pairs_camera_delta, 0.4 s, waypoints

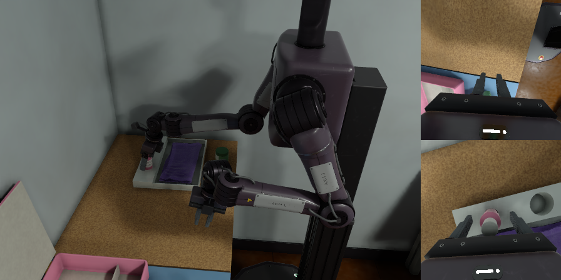R -265 87 1538, -29 75 59, 24 -54 81, 86. L -25 257 1155, -21 80 56, 97 23 5, 24. Base. Camera 993, 1 -83 -55

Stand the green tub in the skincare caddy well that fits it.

R: position x=+1 y=-29 z=-20 rotation rx=-0.2 ry=-0.8 rz=-0.3 | L: position x=+0 y=+0 z=+0 | base forward=+0 left=+0 turn_left=+0.0
